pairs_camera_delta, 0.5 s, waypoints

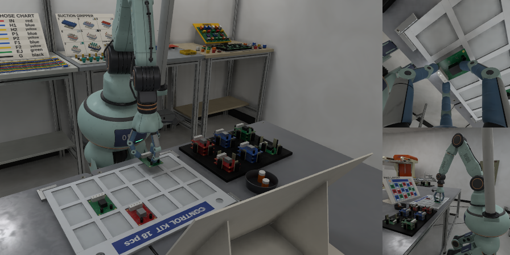R -141 85 1002, -4 91 41, -41 36 -84, 47, tips 0 -27 147, 33 19 146, -26 15 146. Base. Camera 528, 5 -91 -40

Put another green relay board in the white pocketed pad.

position x=-2 y=+15 z=+6 rotation rx=-0.6 ry=-0.2 rz=+0.3 grip=-15 thumb thumb_x=+0 thumb_y=+3 thumb_z=-1 index index_x=-2 index_y=-2 index_z=+0 middle middle_x=+3 middle_y=-2 middle_z=-1 | base forward=+0 left=+0 turn_left=+0.0
